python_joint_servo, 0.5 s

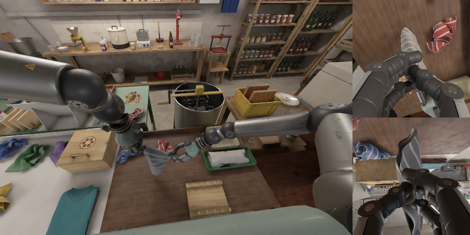R joints 84 50 -122 114 -12 18 -37, 412 -24 184, -8 83 -55, -99 -11 -1, 0, tips 0 -8 146, 23 -3 144, 0 10 149, -23 -4 145. L joints 133 33 -122 135 -56 16 -14, 400 119 340, 8 -9 -99, 92 -37 11, 0, tips 0 4 144, 23 6 144, 0 -9 150, -23 4 144. Torso joints 849. Base. Camera 135 -8 776, 68 -8 -73, -11 -99 0
right.servo_j([1.467, 0.875, -2.138, 1.985, -0.202, 0.310, -0.650])
right.gripper.move(0.000)
right.move_thumb(0.000, -0.008, 0.146)
right.move_index(0.023, -0.003, 0.144)
right.move_middle(0.000, 0.010, 0.149)
right.move_ring(-0.023, -0.004, 0.145)
left.servo_j([2.321, 0.584, -2.122, 2.358, -0.984, 0.271, -0.238])
left.gripper.move(0.000)
left.move_thumb(0.000, 0.004, 0.144)
left.move_index(0.023, 0.006, 0.144)
left.move_middle(0.000, -0.009, 0.150)
left.move_ring(-0.023, 0.004, 0.144)
torso.move(0.849)
base.move(0.000, 0.000, 0.000)

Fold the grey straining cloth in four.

right.servo_j([1.344, 0.783, -2.106, 1.812, -0.095, 0.489, -0.691])
right.move_thumb(0.000, 0.005, 0.140)
right.move_middle(0.000, -0.004, 0.144)
right.move_ring(-0.023, -0.005, 0.144)
left.servo_j([2.361, 0.478, -2.106, 2.394, -1.008, 0.245, -0.266])
left.move_thumb(0.000, -0.003, 0.140)
left.move_index(0.023, 0.005, 0.144)
left.move_middle(0.000, 0.005, 0.144)
